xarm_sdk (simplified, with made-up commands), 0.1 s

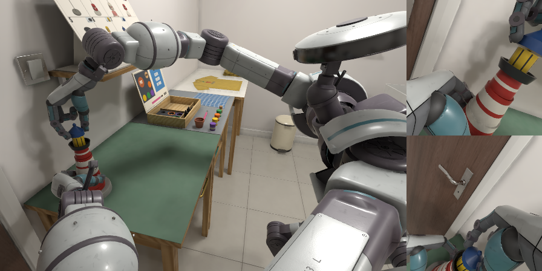R 851 151 1047, -1 -1 -100, 88 47 -1, 6, tips 2 40 153, 42 79 155, 9 55 87. L 850 161 870, 15 -85 -50, -99 -17 -2, 65, tips 25 -15 153, 31 -98 154, 6 -102 154. Base. Camera 358 620 1359, 19 -85 -49, -97 -23 3
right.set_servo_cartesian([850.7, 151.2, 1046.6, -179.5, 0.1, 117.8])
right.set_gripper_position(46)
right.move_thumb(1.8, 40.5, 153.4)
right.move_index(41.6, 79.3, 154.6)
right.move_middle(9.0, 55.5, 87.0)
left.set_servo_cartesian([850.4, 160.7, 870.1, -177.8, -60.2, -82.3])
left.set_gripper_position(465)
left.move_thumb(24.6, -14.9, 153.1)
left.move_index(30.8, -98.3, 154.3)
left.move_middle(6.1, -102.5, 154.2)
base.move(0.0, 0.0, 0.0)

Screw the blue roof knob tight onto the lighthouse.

right.set_servo_cartesian([852.4, 151.8, 1045.2, -179.3, 0.2, 117.8])
right.set_gripper_position(0)
right.move_thumb(16.8, 49.5, 151.4)
right.move_index(32.6, 71.3, 151.6)
right.move_middle(9.0, 55.4, 86.1)
left.set_servo_cartesian([850.5, 160.6, 858.3, -180.0, -59.9, -80.2])
left.set_gripper_position(360)
left.move_thumb(23.3, -43.0, 149.0)
left.move_index(29.1, -79.7, 151.3)
left.move_middle(5.6, -92.5, 153.0)
